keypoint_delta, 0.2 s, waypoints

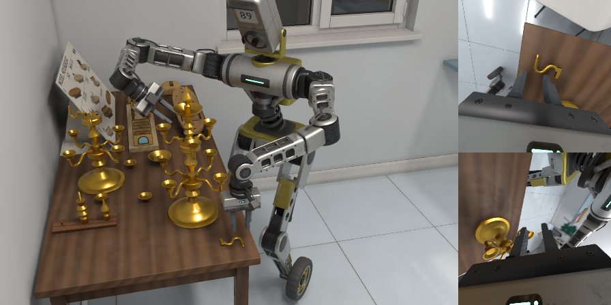R -205 696 1474, 73 68 4, 52 -60 60, 28. L 27 907 1140, 0 100 0, -98 0 -21, 33. Base. Camera 1743, 0 50 87, 100 1 0

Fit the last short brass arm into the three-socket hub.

R500500499 L505535481512500501488500495 B500500500
